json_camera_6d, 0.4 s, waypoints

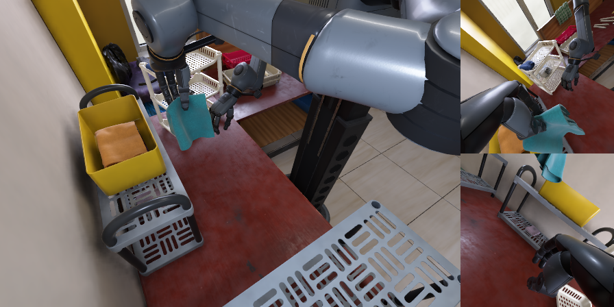R -36 -100 896, -10 77 63, -76 34 -55, 28, tips 17 25 124, 26 69 125, 6 69 125, -15 69 121. L -113 -127 535, 6 72 69, 41 61 -68, 5, tips 16 -29 124, 24 -50 125, 6 -51 125, -13 -48 121. Base. Camera 743, -3 -66 -75
{"right": {"position": [-0.036, -0.100, 0.896], "rotation": [0.641, 0.532, -0.554, -0.761, 0.344, -0.550], "gripper": 0.028, "thumb": [0.017, 0.025, 0.124], "index": [0.026, 0.069, 0.125], "middle": [0.006, 0.069, 0.125], "ring": [-0.015, 0.069, 0.121]}, "left": {"position": [-0.113, -0.127, 0.535], "rotation": [0.909, -0.326, 0.259, 0.412, 0.610, -0.677], "gripper": 0.005, "thumb": [0.016, -0.029, 0.124], "index": [0.024, -0.050, 0.125], "middle": [0.006, -0.051, 0.125], "ring": [-0.013, -0.048, 0.121]}, "base": [0.000, 0.000, 0.000]}

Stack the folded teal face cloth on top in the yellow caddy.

{"right": {"position": [-0.036, -0.100, 0.896], "rotation": [0.641, 0.532, -0.554, -0.761, 0.344, -0.550], "gripper": 0.028, "thumb": [0.017, 0.024, 0.124], "index": [0.026, 0.069, 0.125], "middle": [0.006, 0.069, 0.124], "ring": [-0.015, 0.068, 0.121]}, "left": {"position": [-0.156, -0.149, 0.488], "rotation": [0.901, -0.329, 0.283, 0.428, 0.571, -0.701], "gripper": 0.000, "thumb": [0.019, -0.054, 0.116], "index": [0.023, -0.038, 0.120], "middle": [0.006, -0.044, 0.122], "ring": [-0.013, -0.048, 0.121]}, "base": [0.000, 0.000, 0.000]}
